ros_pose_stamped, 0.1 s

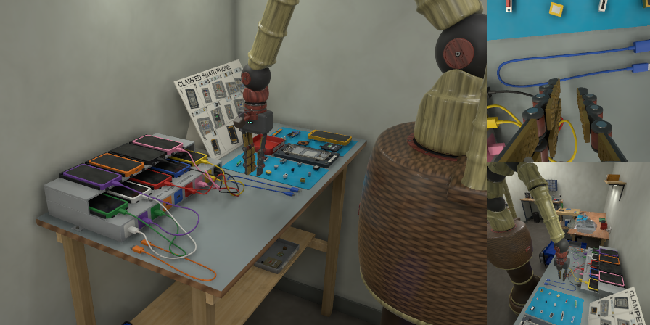R 575 -157 70, -1 0 -100, -100 5 1, 20. Base. Camera -38 994 662, 45 -80 -40, -87 -50 1
pose: {position: {x: 0.5754, y: -0.1568, z: 0.0701}, orientation: {x: 0.688, y: -0.726, z: -0.001, w: 0.002}}
gripper: {position: 0.0199}
base: {forward: 0.0000, left: 0.0000, turn_left: 0.000}

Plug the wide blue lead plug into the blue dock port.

pose: {position: {x: 0.5522, y: -0.1676, z: 0.0622}, orientation: {x: 0.551, y: -0.834, z: 0.002, w: 0.003}}
base: {forward: 0.0002, left: 0.0000, turn_left: 0.000}
